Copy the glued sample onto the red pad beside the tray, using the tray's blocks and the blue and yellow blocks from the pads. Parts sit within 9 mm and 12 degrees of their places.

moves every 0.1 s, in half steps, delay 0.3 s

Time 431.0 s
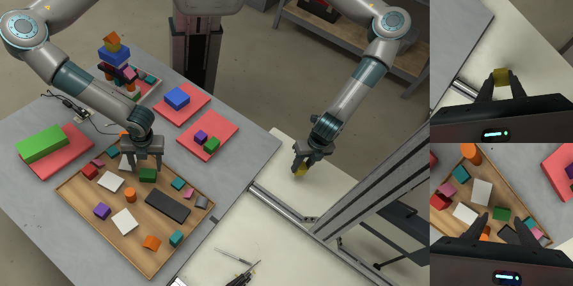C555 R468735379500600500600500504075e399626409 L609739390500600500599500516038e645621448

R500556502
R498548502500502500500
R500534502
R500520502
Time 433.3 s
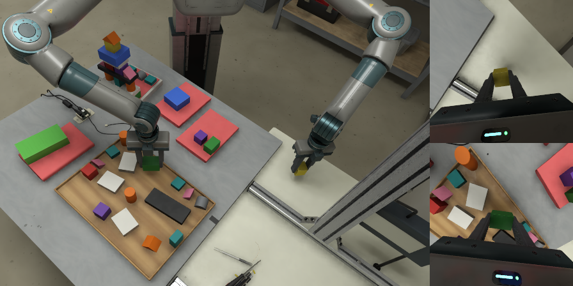C555 R473735385500600500600500510057e400628409 L609739390500600500599500516038e645621448

R566492600502450500500
R566498600500450500500
R564502600500450500500
R564508600500448500500
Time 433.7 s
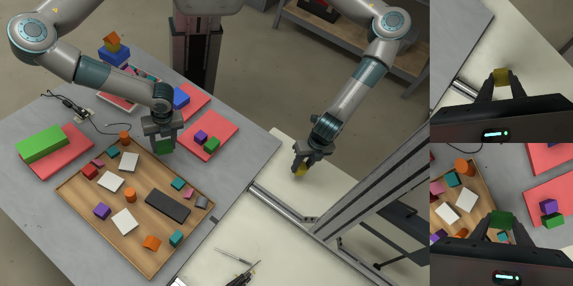C555 R483730400500600500593500537057e405626406 L609739390500600500599500516038e645621448

R562512597500450500500
R561520593502454500500
R554528581502462500500
R544538571502470500500
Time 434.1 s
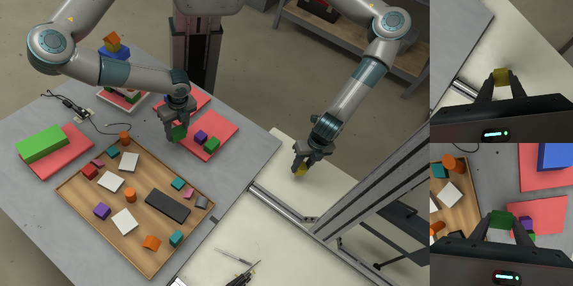C555 R493731416500600500579501562057e415629401 L609739390500600500599500516038e645621448

R531540550e554538497
R519540534500490498500e536532501
R508526515e520516501
R501514508e508510503
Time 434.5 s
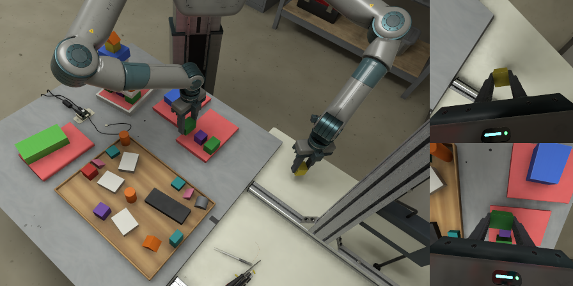C555 R502736429499600501564500577057e428635398 L609739390500600500599500516038e645621448

Re500504502
R498500502500500500500
hold
hold
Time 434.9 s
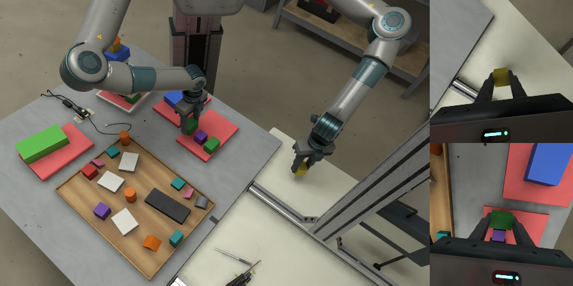C555 R503740431500600500562500579057e433639399 L609739390500600500599500516038e645621448

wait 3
R498498500
hold
hold
R498514502
R498528502498500500500
R498534502
R498528502
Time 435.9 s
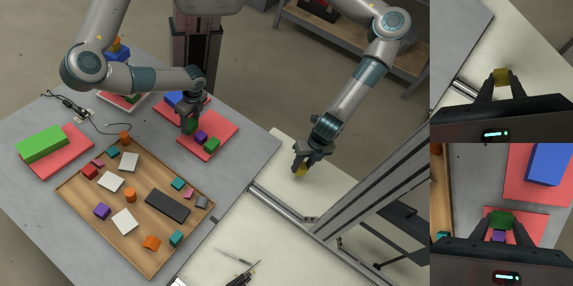C555 R503740431500600500562500579057e433640399 L609739390500600500599500516038e645621448

R498518502
R498510502
hold
R500500502500500500516
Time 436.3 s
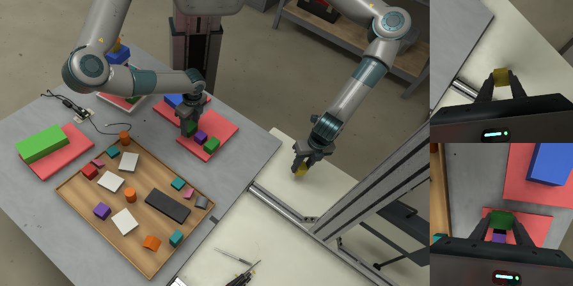C555 R503745431500600500562500579057e433643400 L609739390500600500599500516038e645621448

hold
hold
hold
R498496502
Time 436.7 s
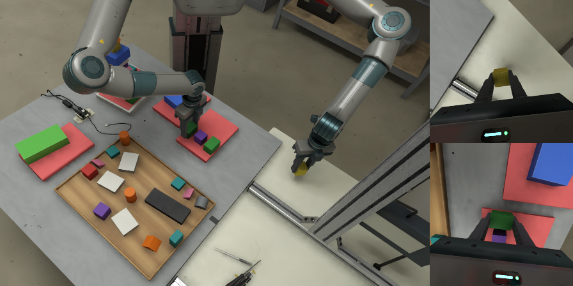C555 R503746431500600500562501579069e433644400 L609739390500600500599500516038e645621448

R498482502
R498464502
R498438500
R494420497500502500500
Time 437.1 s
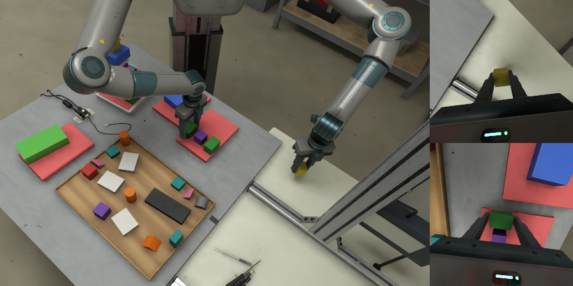C555 R503746431500600500562501579073e433644400 L609739390500600500599500516038e645621448

R471420482500510500500
R444432463500520500500
R422456448500534500500
R413476443500544500500
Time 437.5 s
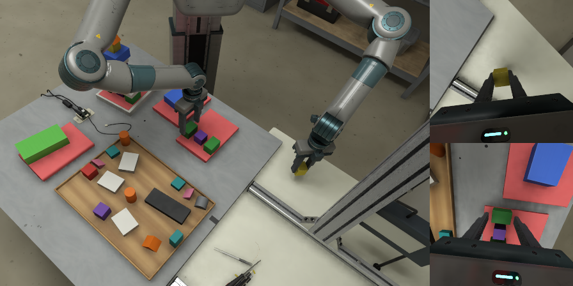C555 R503737431500600500562500578073e432639399 L609739390500600500599500516038e645621448

R412492443500548500500
R413502443500550500500e402478538
R415508443500550500500
R415510441500552500500
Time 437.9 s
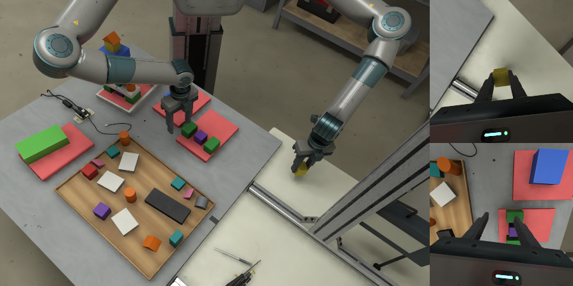C555 R491730423500600500576500565073e418631401 L609739390500600500599500516038e645621448

R415512443500552500500
R413512441500552500500
R413514443500550500500
R415514443500550502500
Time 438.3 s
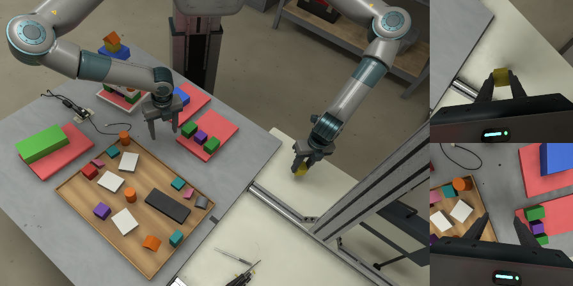C555 R478731413500600500591500542073e403628407 L609739390500600500599500516038e645621448

R418516445498548502500
R422518448498548502500
R427520451498540500500
R433520455498532500500e473494522
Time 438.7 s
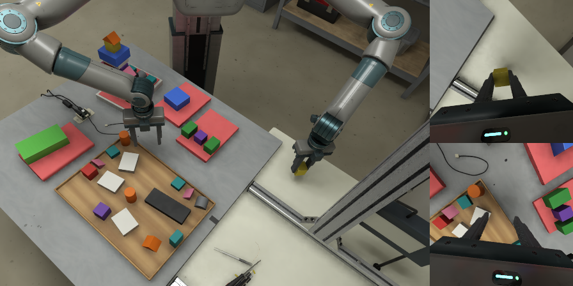C555 R464733404500600501599500514073e391627415 L609739390500600500599500516038e645621448

R446522463500520500500e484500514
R460522473e491500507
R478516485
R489508493498502500500
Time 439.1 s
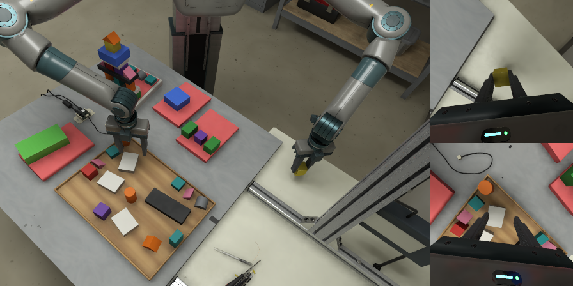C555 R452737396500600500600500492073e384627420 L609739390500600500599500516038e645621448

hold
hold
hold
hold
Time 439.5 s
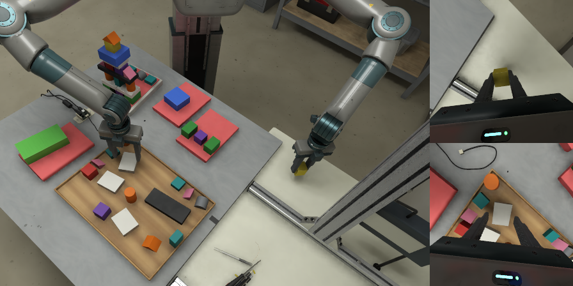C555 R448740393500600500599500489073e382627422 L609739390500600500599500516038e645621448

hold
hold
R503498504
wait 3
R500514502
R500530502500498500500
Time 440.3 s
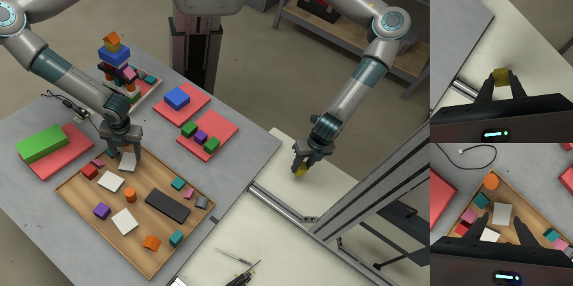C555 R448740393500600500599500489073e382627422 L609739390500600500599500516038e645621448

R500546502
R500550502
R500546502
R500534502
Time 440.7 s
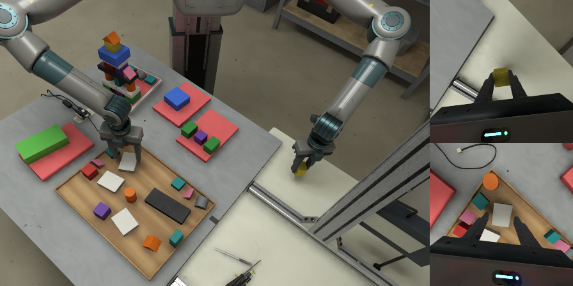C555 R449742393500600500599500489073e383628422 L609739390500600500599500516038e645621448

R500520502
hold
hold
R502498502500500500460
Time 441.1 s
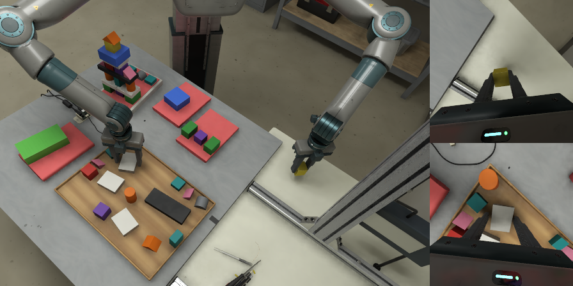C555 R449749393500600500599500490073e385632421 L609739390500600500599500516038e645621448

R502498502500500500460
R500498502500500500460
R500498502500500500490
R500498502500500500490
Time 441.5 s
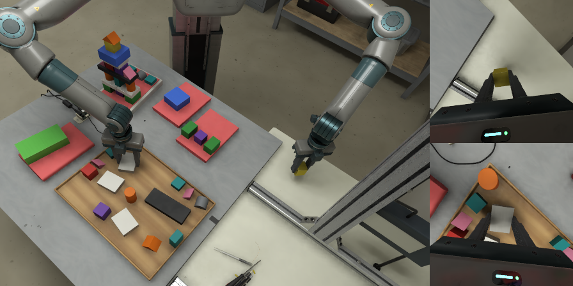C555 R449751393500600500599500490057e385633420 L609739390500600500599500516038e645621448

R500498502500500500490
R500496502
R500482502
R505466503
R519448507500498500500
R536440513500492500500
R562442522500480500500e526478472
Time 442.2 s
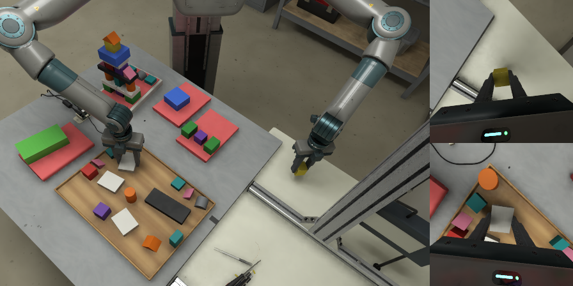C555 R449750393500600500599500490057e385633421 L609739390500600500599500516038e645621448

R582448527500468500500e545484460
R597458533500460500500e562488449
R604464534500454500500
R608470538502452500500
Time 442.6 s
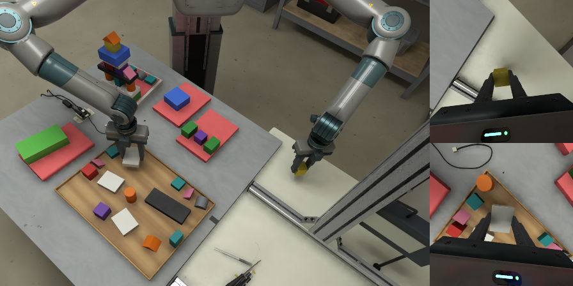C555 R455741395500600500600500496057e385629420 L609739390500600500599500516038e645621448

R608474538502452500500
R610478537502452500500
R608482538500452500500
R610482537500452498500
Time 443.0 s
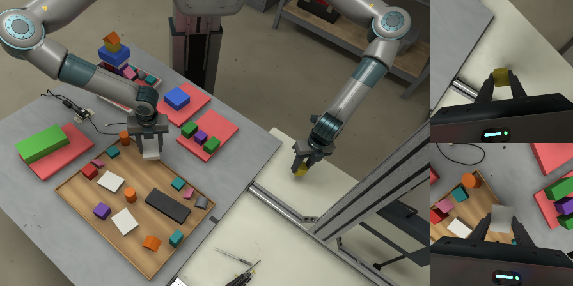C555 R471735400500600500598500521057e395628412 L609739390500600500599500516038e645621448

R610484537500450498500e609500455
R610484537500450498500
R608486536500452500500
R604488534500454500500
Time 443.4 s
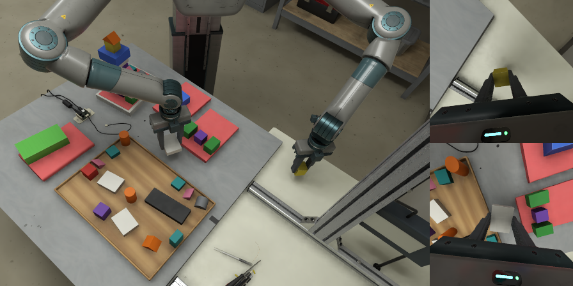C555 R487733405500600500590500543057e410629403 L609739390500600500599500516038e645621448

R601490533500456500500
R593492532500464498500
R585496531500472498500
R566504525
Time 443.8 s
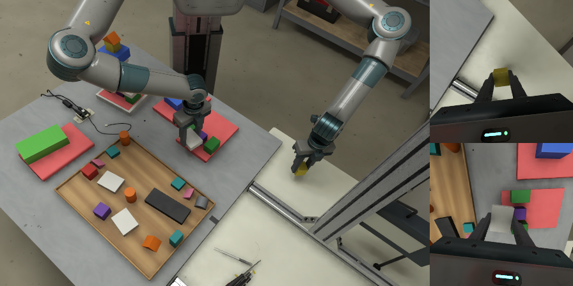C555 R507731411500600500573500568057e428629397 L609739390500600500599500516038e645621448

R549510518
R528508510
hold
hold
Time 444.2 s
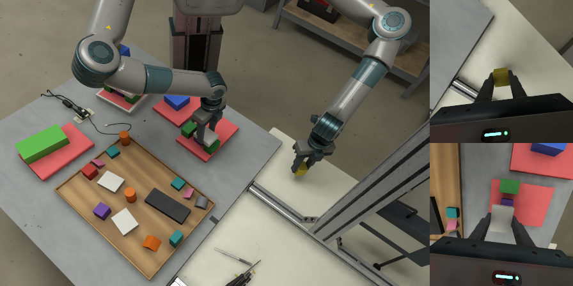C555 R520731415500600500562500578057e443630395 L609739390500600500599500516038e645621448

hold
hold
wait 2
R496500503
hold
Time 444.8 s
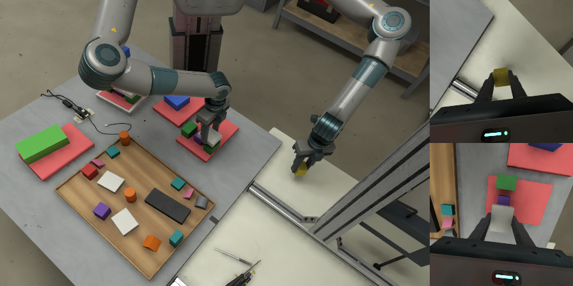C555 R523732416500600500562500579057e447631395 L609739390500600500599500516038e645621448

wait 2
R498512502498498502500
R498526502
R498532502
R498528502
R498518502500500498500
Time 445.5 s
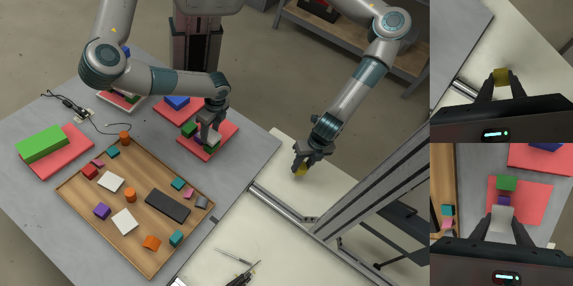C555 R522732416500600500562500579057e447632395 L609739390500600500599500516038e645621448

R498510502
hold
R498500502500500500516
hold
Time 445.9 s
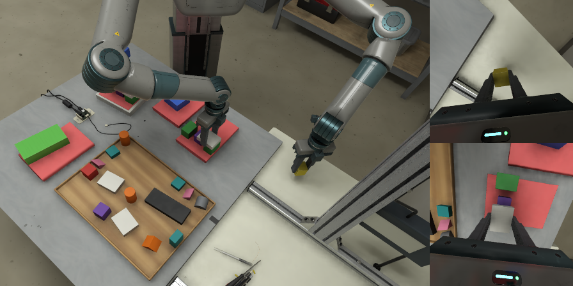C555 R522737416499600500561501579057e448635395 L609739390500600500599500516038e645621448

hold
hold
R498496500
R498482500
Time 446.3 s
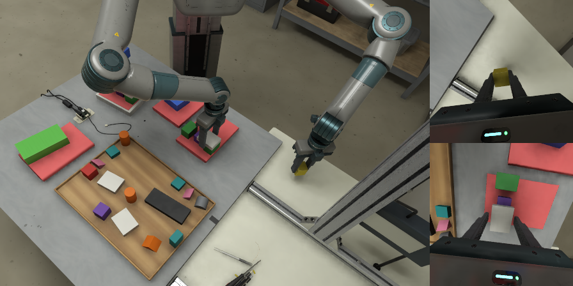C555 R522738416500600500561500579073e448635396 L609739390500600500599500516038e645621448

R496464501
R490442497500502500500
R479430491500504500500e473448492
R459436481500518500500e451448495
R440452472500530500500
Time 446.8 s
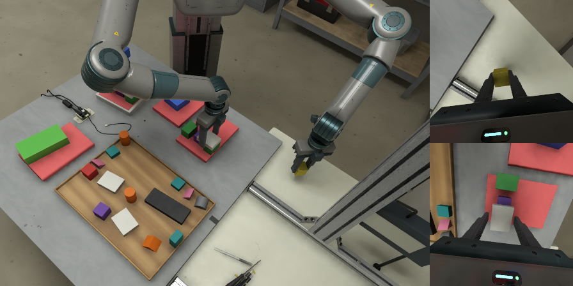C555 R522736416500600500561500579073e448634395 L609739390500600500599500516038e645621448

R435472471500542500500
R438484472500548500500
R446492475500550500500
R450496477500552500500
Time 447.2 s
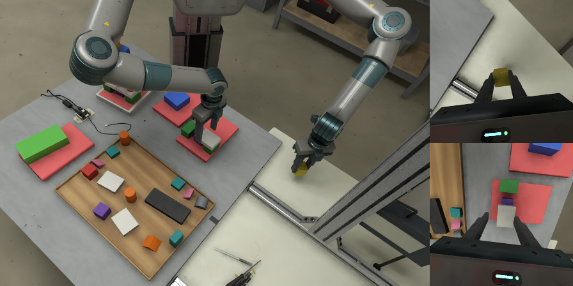C555 R517726414500600500567500574073e441626394 L609740390500600500599500516038e645621448

R453496478500552500500
R451498479500552500500
R451498479500550500500
R450500477500550500500
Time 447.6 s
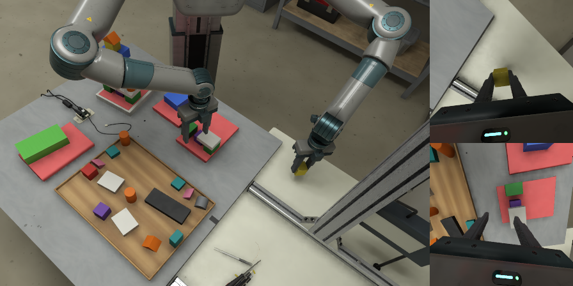C555 R508724409500600500584500553073e430625396 L609739390500600500599500516038e645621448

R452500476500550500500
R452502476500550500500
R451502479500552500500
R451502479500552500500
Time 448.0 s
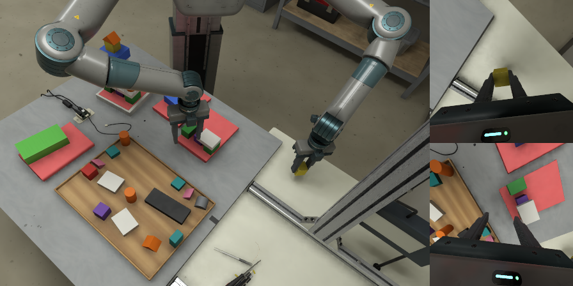C555 R500724405500600500596500527073e421626399 L609739390500600500599500516038e645621448

R451502479500552502500e460502518
R452502476500550502500e460500518
R453502478500550500500e464496517
R453502478498550500500e460500520
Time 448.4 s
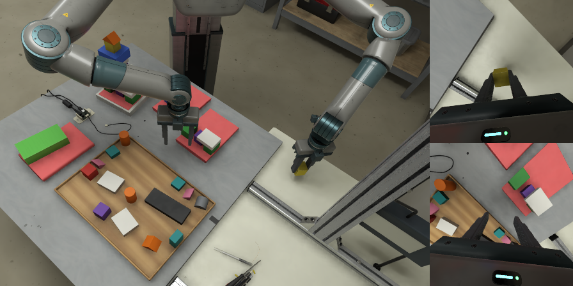C555 R493724401500600500600500499073e413627402 L609739390500600500599500516038e645621448

R453502478498550500500
R453502478500550500500
R453504478500550500500
R451504479500552500500
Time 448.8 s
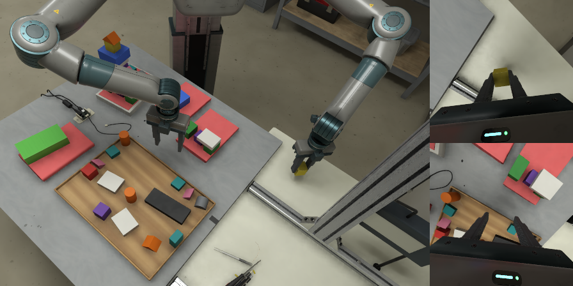C555 R486725398500600501597500474073e406627405 L609739390500600500599500516038e645621448

R453504478500552500500
R453502478500552500500
R453502478500550500500
R453502478498550500500
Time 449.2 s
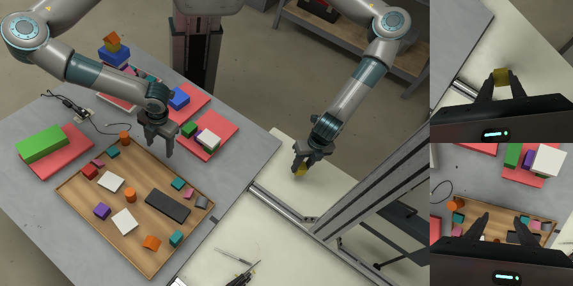C555 R477726393500600501583500445073e399628409 L609739390500600500599500516038e645621448

R453502478498550500500
R453504478500550500500e476498517
R453504478500552500500
R453504478500550500500
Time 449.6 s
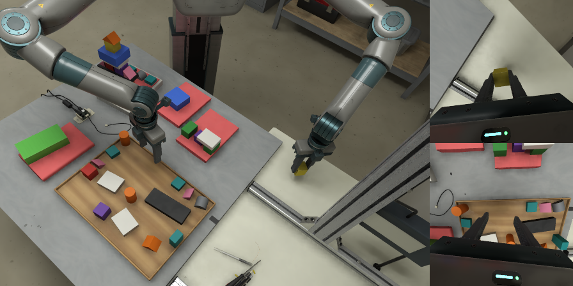C555 R470726390500600501564501423073e394628413 L609739390500600500599500516038e645621448

R453504478500550500500
R453506478500550500500
R455506478500552500500
R453506478498552502500
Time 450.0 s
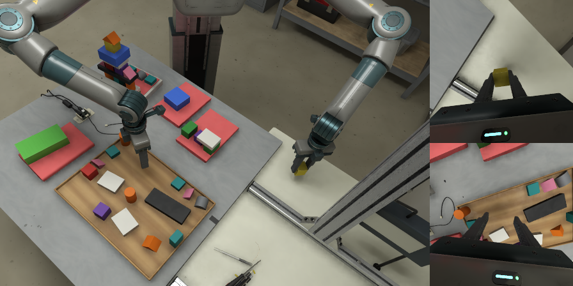C555 R462727386500600501540500408073e389628416 L609739390500600500599500516038e645621448

R453508478498552502500
R453508478498550500500
R455510478500550500500
R455510478500550500500
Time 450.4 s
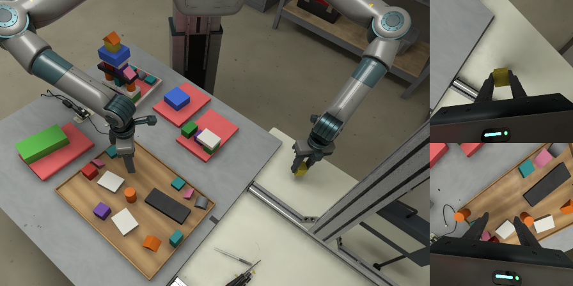C555 R455728382500600501512501401073e385628420 L609739390500600500599500516038e645621448

R455514478500550500500e493502507
R453518478500548500500
R450526477498540500500
R450532477498532500500
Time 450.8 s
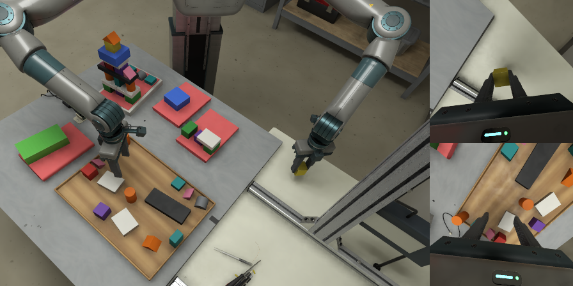C555 R447730378500600501484501401073e382629422 L609739390500600500599500516038e645621448

R459538481498522500500
R472536488
R487526496
R496512499
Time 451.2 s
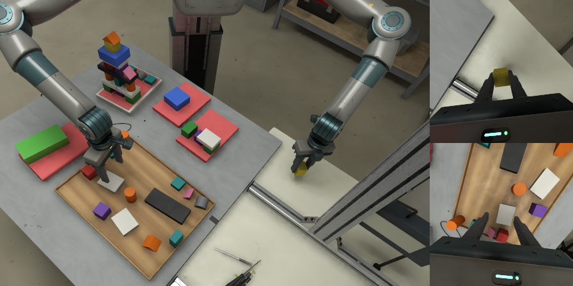C555 R439734374500600501461501408073e380630424 L609739390500600500599500516038e645621448

hold
hold
hold
hold
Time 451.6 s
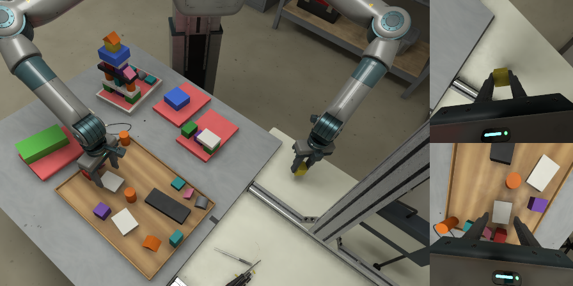C555 R436739372501600500456501410073e381632425 L609739390500600500599500516038e645621448

hold
R502498502
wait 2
R506512501500500502500
R510528501500502502500
R510546501
R506552499
R502546502
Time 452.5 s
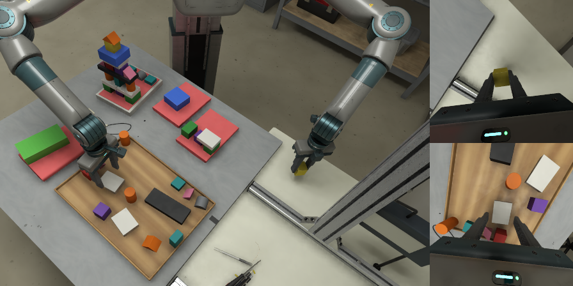C555 R436739372501600500456500410073e381632424 L609739390500600500599500516038e645621448

R500536502
R500520502
hold
hold
